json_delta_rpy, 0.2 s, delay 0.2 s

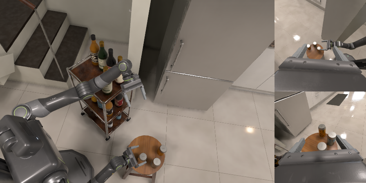R 568 -287 714, 86 -19 -47, -21 -98 0, 110. L 636 -89 1135, -11 -76 -64, -99 14 0, 92. Camera 257 -437 2060, 38 36 -85, 79 -61 10

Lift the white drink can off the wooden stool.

{"right": {"position": {"x": -0.5, "y": -0.2, "z": -17.8}}, "left": {"position": {"x": -0.4, "y": 0.1, "z": -18.2}}}
